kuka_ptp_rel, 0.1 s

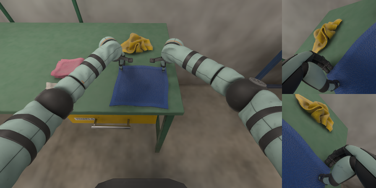R joints 74 26 -59 52 59 -69 70, 700 -118 837, 0 0 -100, 100 -7 0, 28, tips 13 19 104, 18 60 105, 4 59 105. L joints 69 15 -32 45 45 -70 47, 710 101 837, 0 1 -100, -100 7 0, 29, tips 13 -19 104, 18 -60 105, 4 -60 105. Torso joints 226. Base. Head 0 45. Camera 151 0 1341, 60 0 -80, 0 -100 0

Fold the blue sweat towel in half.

R: PTP_REL {A1 0.00, A2 -0.06, A3 0.00, A4 -0.22, A5 0.01, A6 0.15, A7 -0.17}
L: PTP_REL {A1 0.13, A2 -0.11, A3 -0.02, A4 -0.37, A5 -0.02, A6 0.22, A7 -0.14}
L: GRIP(28.4)
